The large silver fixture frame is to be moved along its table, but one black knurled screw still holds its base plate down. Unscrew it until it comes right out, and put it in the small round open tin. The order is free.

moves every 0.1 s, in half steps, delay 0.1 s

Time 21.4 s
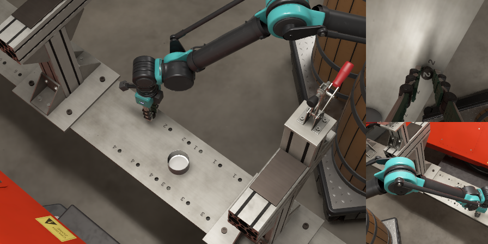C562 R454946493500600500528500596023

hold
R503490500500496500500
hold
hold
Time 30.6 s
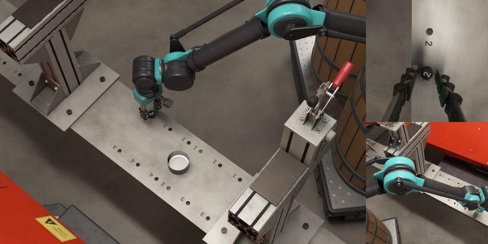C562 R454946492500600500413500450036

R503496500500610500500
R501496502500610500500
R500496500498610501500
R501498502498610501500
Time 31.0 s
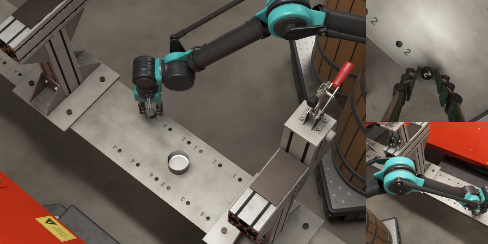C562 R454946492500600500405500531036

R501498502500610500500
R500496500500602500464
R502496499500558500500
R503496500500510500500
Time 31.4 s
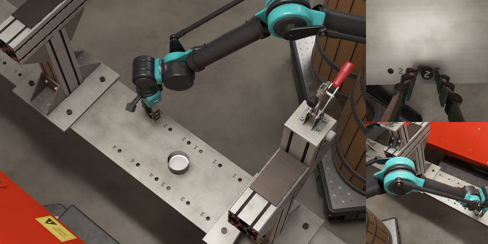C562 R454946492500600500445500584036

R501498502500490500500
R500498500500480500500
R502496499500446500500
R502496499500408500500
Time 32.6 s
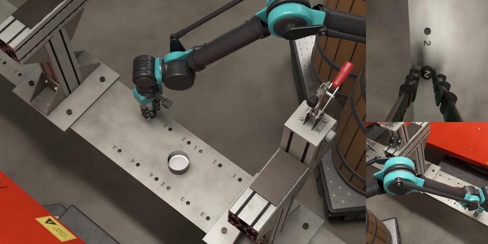C562 R454945493499600500437500423023

R502494499502388499500
R502494499502390499500
R503494500500390500500
R503494500500388500500
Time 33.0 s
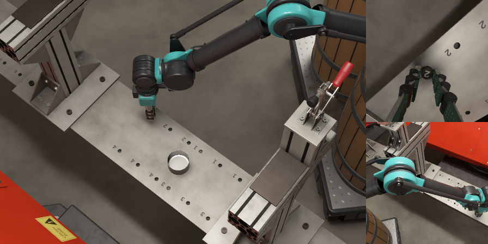C562 R454945493499600500515500401023

R503494500502388499500
R503494500502390499500
R503494500500390500500
R503492500500390500500
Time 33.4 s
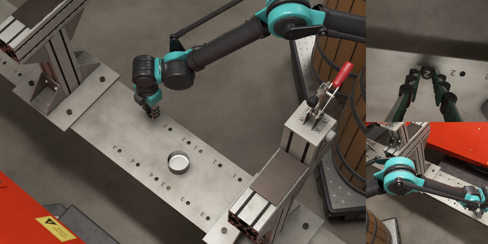C562 R454945493500600500584500445023

R503492500500390500500
R503492500500390500500
R503492500501388502500
R503492500501388502500
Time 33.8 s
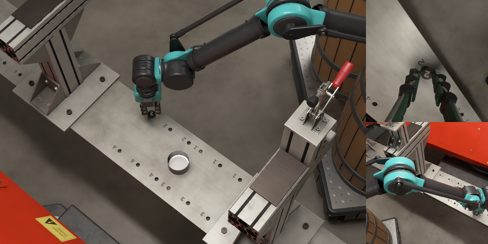C562 R454945493500600500597500526023

R502492499500390500500
R502492499500390500500
R503492500500390500500
R502492499500398500500
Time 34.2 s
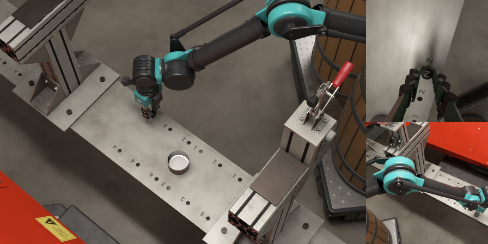C562 R454945493500600500545500589023

R502492499500436500500
hold
R502492499500496500500
hold
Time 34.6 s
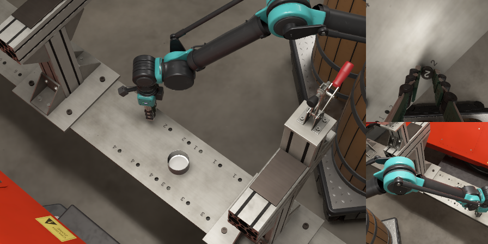C562 R454945493500600500518500598023

hold
R502494499500508500512
R502494499500514500500
R502496499500514500500
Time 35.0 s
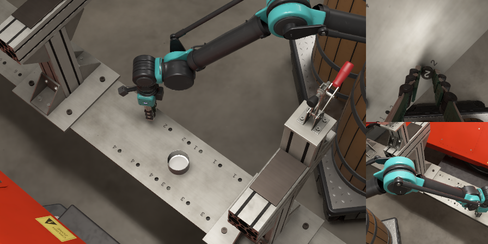C562 R454945493500600500522500597025

R500498500500522500500
R501498502500556500500
R501498502500590500500
R501498502500606500500
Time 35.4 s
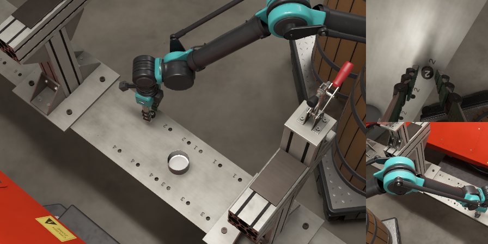C562 R454945492500600500559500581036

R501498502500610500500
R501496502500610500500
R500496500500610500500
R502496499498610501500
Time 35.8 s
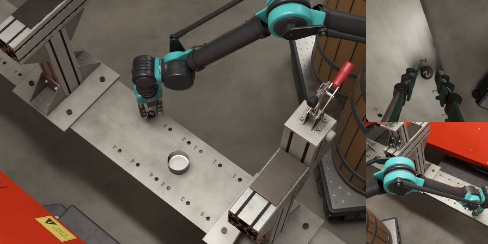C562 R454945493500600500600500510036

R502498499498610501500
R501498502500610500500
R501496502500610500500
R501496502500610500500
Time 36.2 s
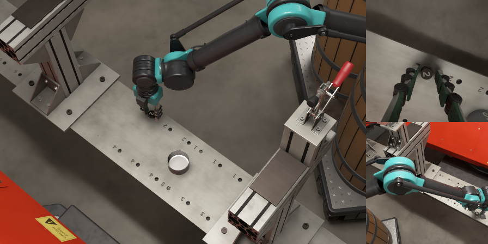C562 R454945493500600500574500433036

R500496500500610500500
R500498500500610500500
R503498500500610500500
R503496500500610500500
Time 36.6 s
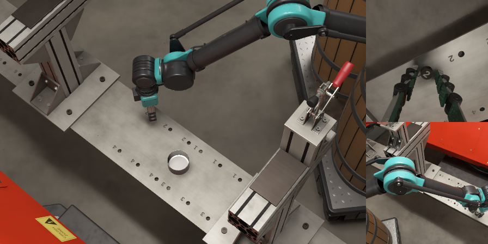C562 R454945493500600500499500400036

R500496500498610501500
R500498500498610501500
R501498502500610500500
R503496500500610500500
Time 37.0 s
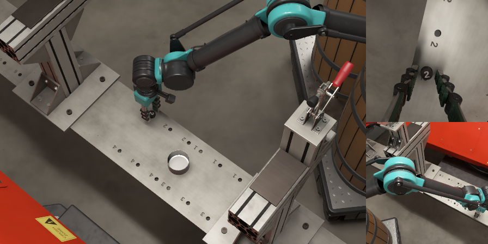C562 R454945492500600500425500434036

R503496500500610500500
R501496502498610501500
R500496500498610501500
R500496500500610500500
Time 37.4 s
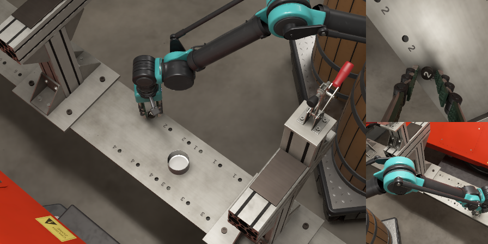C562 R454945493500600500401500511036

R500498500500610500500
R501498502500610500500
R501496502500600500464
R503496500500556500500
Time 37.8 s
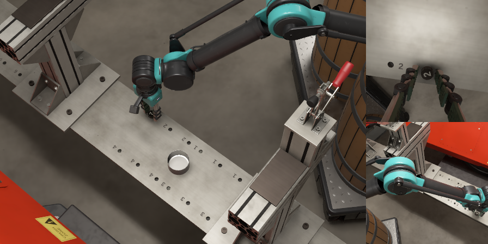C562 R454945493500600500440500580036

R503498500498512501500
R500498500498490501500
R500496500500478500500
R502496499500446500500
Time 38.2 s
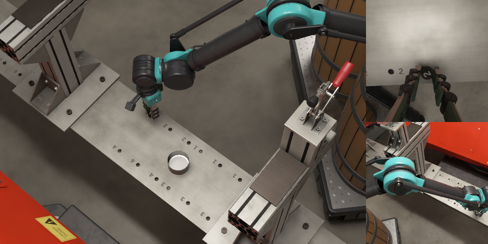C562 R454945493500600500438500579024

R502496499500410500500
R502496499500392500500
R502494499500388500500
R502494499500388500500
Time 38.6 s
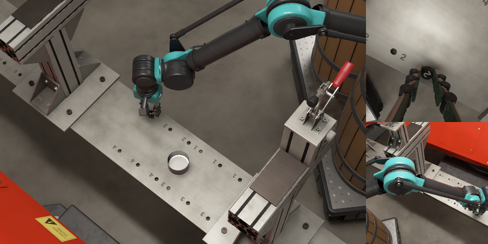C562 R454945493500600500401500516023

R502494499500390500500
R502494499500390500500
R502494499500390500500
R502494499500390500500
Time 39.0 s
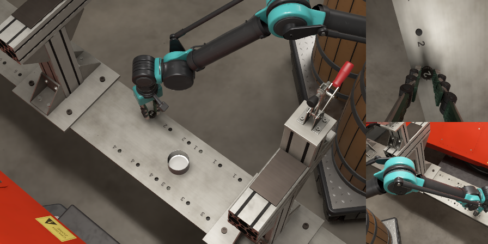C562 R454945493500600500422500437023

R502494499500388500500
R502494499500388500500
R502494499500390500500
R503494500500390500500
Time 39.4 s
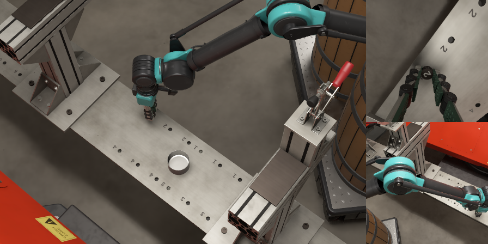C562 R454945493500600500494500400023

R503492500500388500500
R503492500500388500500
R503492500500390500500
R503492500500390500500
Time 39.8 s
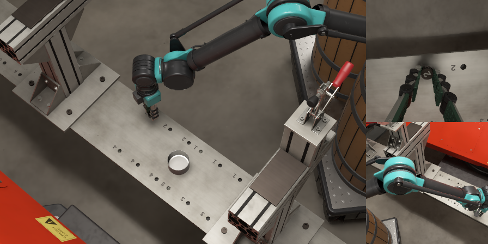C562 R454945493500600500571500429023

R503492500500390500500
R503492500500390500500
R503492500500390500500
R503492500500390500500
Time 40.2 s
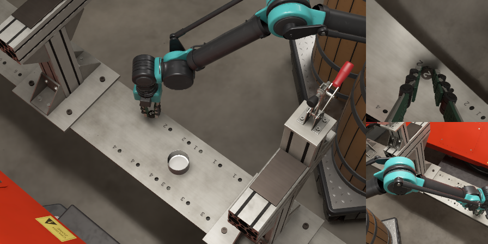C562 R454945493500600500600500505023

R503492500501388502500
R502492499501388502500
R500494500500390500500
R501496502500390500500
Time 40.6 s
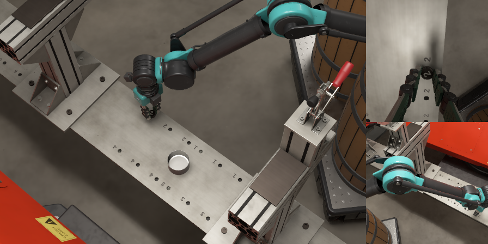C562 R454944492500600500563500578023

R501496502500398500500
R500496500500438500500
R500496500500478500500
hold
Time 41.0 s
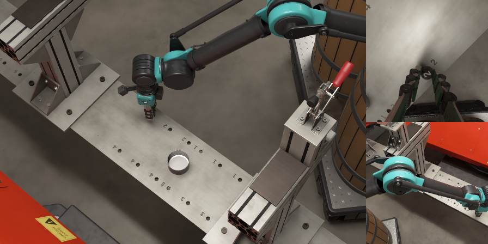C562 R454944492500600500518500598023

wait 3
R503496500
R504494502
hold
hold
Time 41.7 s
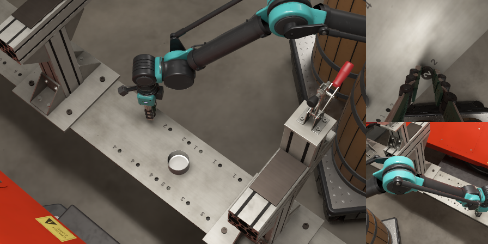C562 R454944493500600500518500598023

R500496500
hold
R500490500
R503480500
R503468500
R503458498500498500500
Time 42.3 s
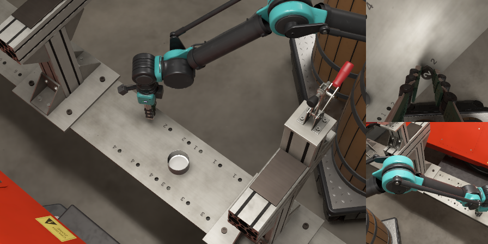C562 R454941493500600500518500598023

R512448486499496506500
R526440468497494515500
R540440450494490525500
R553452434493488530500
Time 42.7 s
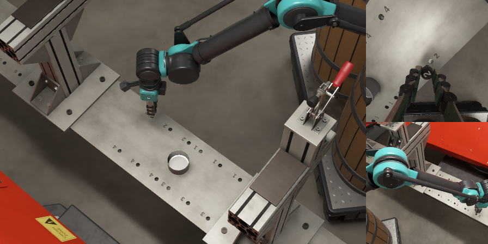C562 R458930487492600498515503599023

R560466424493490533500
R561478418493490533500
R560488414495488529500
R559496415498490524500
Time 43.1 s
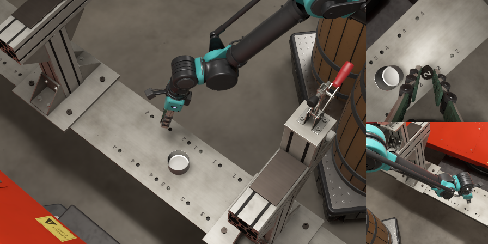C562 R470924470468594492505510599023

R554502419499490516500
R546506425500490507500
R534510442501490502500
R522512463503492500500
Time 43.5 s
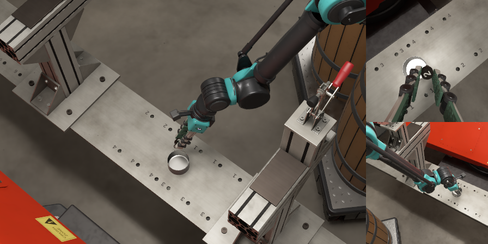C562 R481926453459590490496509599023

R513508480502494499500
hold
R502498499
hold
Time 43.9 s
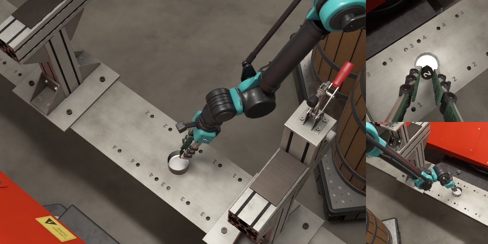C562 R483928449459591489493508599023

hold
R498506501
R494516499
R488526497
R485534497
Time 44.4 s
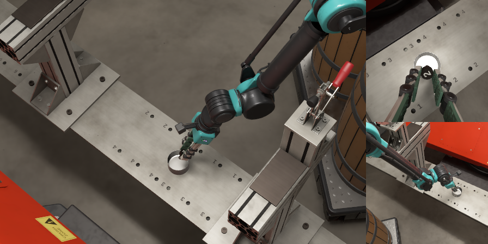C562 R482931449459591489493508599023

R485536497501500502500
R485532497
R490522497
R494512499
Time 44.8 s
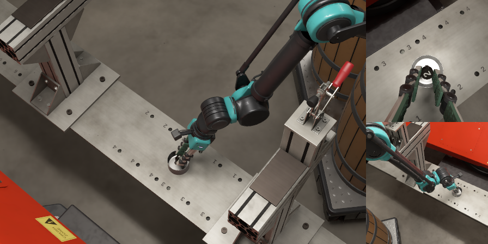C562 R478939448459591490493508599023

hold
hold
R501496502
hold
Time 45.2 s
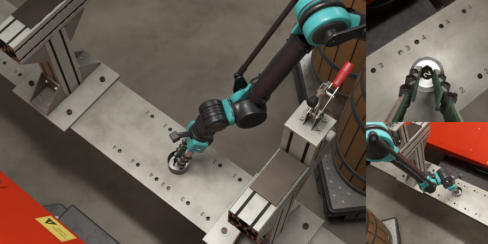C562 R478940448459591490493508599023

R501498502500500500510
R501498502500500500507
hold
hold
hold
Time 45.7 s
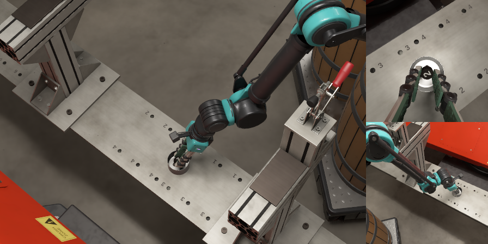C562 R478940448459591490493508599027

R502496499
R503494500
R507482502
R514468505500500500508
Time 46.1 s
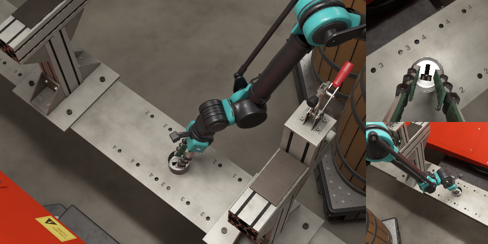C562 R478939448459591490493508599030

R522450506
R529436508498500501540
R532430509498500501540
R530434510500500500540
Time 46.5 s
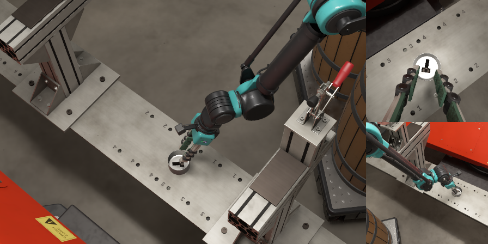C562 R484926449459590489493508599041

R525448506500500500539
R515464503
R507482502
hold
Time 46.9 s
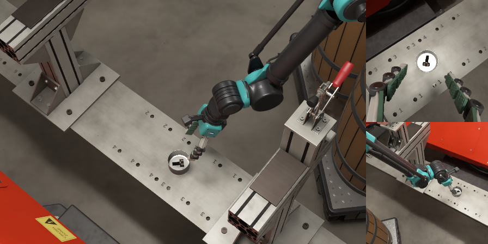C562 R487919450459591490493508599080

hold
R503496500
hold
hold
hold
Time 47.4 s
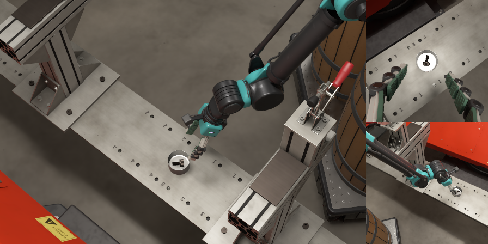C562 R487919450459590489493508599080

hold
hold
hold
hold
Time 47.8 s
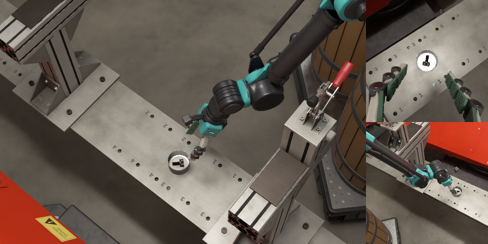C562 R487919450459590489493508599080

hold
hold
hold
hold
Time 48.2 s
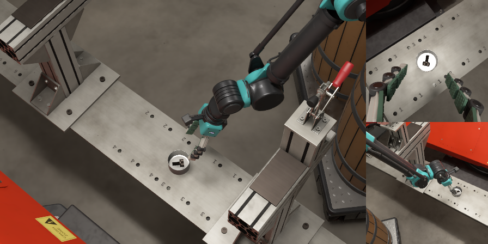C562 R487919450459590489493508599080

done
